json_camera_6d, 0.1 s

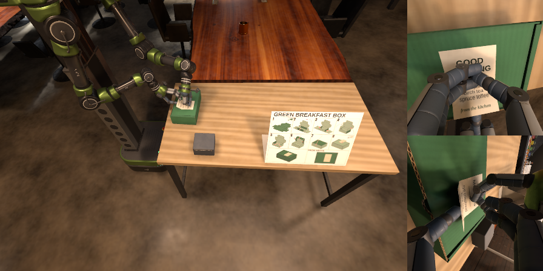R -164 -229 1261, 87 39 29, 47 -49 -73, 35, tips 0 -29 146, 12 22 146, -12 23 147. L -103 -203 1273, 4 68 73, -31 71 -63, 0, tips 0 3 141, 12 1 143, -12 0 143. Base. Camera 1817, -7 -56 -82
{"right": {"position": [-0.164, -0.229, 1.261], "rotation": [0.146, -0.776, 0.613, 0.465, -0.493, -0.735], "gripper": 0.035, "thumb": [0.000, -0.029, 0.146], "index": [0.012, 0.022, 0.146], "middle": [-0.012, 0.023, 0.147]}, "left": {"position": [-0.103, -0.203, 1.273], "rotation": [0.949, 0.203, -0.243, -0.314, 0.706, -0.635], "gripper": 0.000, "thumb": [0.000, 0.003, 0.141], "index": [0.012, 0.001, 0.143], "middle": [-0.012, 0.000, 0.143]}, "base": [0.000, 0.000, 0.000]}

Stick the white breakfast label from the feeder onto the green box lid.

{"right": {"position": [-0.171, -0.229, 1.262], "rotation": [0.145, -0.776, 0.614, 0.467, -0.493, -0.734], "gripper": 0.035, "thumb": [0.000, -0.030, 0.146], "index": [0.012, 0.022, 0.146], "middle": [-0.012, 0.023, 0.147]}, "left": {"position": [-0.104, -0.199, 1.285], "rotation": [0.950, 0.211, -0.231, -0.311, 0.714, -0.627], "gripper": 0.000, "thumb": [0.000, -0.015, 0.132], "index": [0.012, 0.013, 0.137], "middle": [-0.012, 0.011, 0.138]}, "base": [0.000, 0.000, 0.000]}
